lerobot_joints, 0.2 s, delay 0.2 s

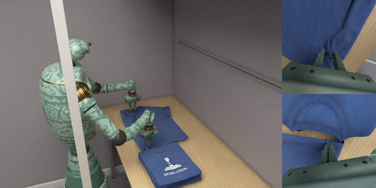R joints 34 23 -45 86 76 -116 139, 446 -177 53, -1 0 -100, -88 -47 1, 3. L joints 34 31 -31 84 82 -121 -19, 476 291 89, -1 -1 -100, -99 -12 1, 29. Torso joints 427. Base. Camera -16 -1559 1072, 27 87 -41, 95 -31 -4
{"right_j1.pos": 34.3, "right_j2.pos": 23.0, "right_j3.pos": -45.2, "right_j4.pos": 86.2, "right_j5.pos": 75.7, "right_j6.pos": -115.6, "right_j7.pos": 139.3, "right_grip.pos": 3, "left_j1.pos": 34.2, "left_j2.pos": 30.5, "left_j3.pos": -31.2, "left_j4.pos": 83.5, "left_j5.pos": 81.9, "left_j6.pos": -120.9, "left_j7.pos": -18.8, "left_grip.pos": 26, "t1.pos": 427.4, "forward.pos": 0.0, "left.pos": 0.0, "turn_left.pos": 0.0}

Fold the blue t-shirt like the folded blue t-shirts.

{"right_j1.pos": 34.3, "right_j2.pos": 23.1, "right_j3.pos": -45.2, "right_j4.pos": 86.2, "right_j5.pos": 75.8, "right_j6.pos": -115.6, "right_j7.pos": 139.2, "right_grip.pos": 0, "left_j1.pos": 34.9, "left_j2.pos": 25.8, "left_j3.pos": -33.6, "left_j4.pos": 77.6, "left_j5.pos": 74.7, "left_j6.pos": -114.2, "left_j7.pos": -23.9, "left_grip.pos": 26, "t1.pos": 427.4, "forward.pos": 0.0, "left.pos": -0.2, "turn_left.pos": 0.0}
